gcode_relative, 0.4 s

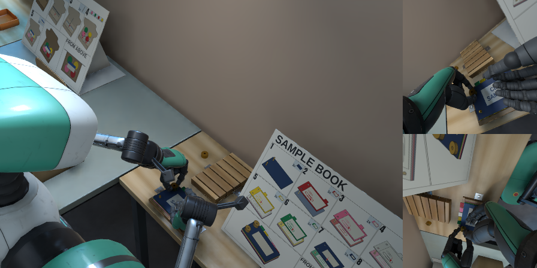R 478 55 64, 48 84 -26, -12 -23 -97, 17, tips 15 31 125, 21 63 125, 4 63 125, -12 63 121, -28 65 110. L 494 130 39, 0 1 -100, -100 2 0, 6, tips 15 -32 124, 15 -62 125, 6 -44 69, -10 -40 61, -21 -40 55. Base. Camera -54 -510 1000, 52 52 -68, 73 -68 4

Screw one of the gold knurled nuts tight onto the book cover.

T1 G91 G1 X0.0 Y0.0 Z0.0 A0.0 B0.0 C0.0 S19.1
T2 G91 G1 X-1.2 Y0.5 Z-0.5 A0.0 B0.0 C-40.7 S0.0
T2 M100 (thumb) 0.2 -4.1 -1.2
T2 M100 (index) 1.0 3.5 -1.3
T2 M100 (middle) 0.1 -0.2 -3.9
T2 M100 (ring) 0.1 0.2 -4.0
T2 M100 (little) -0.7 -0.6 -2.5
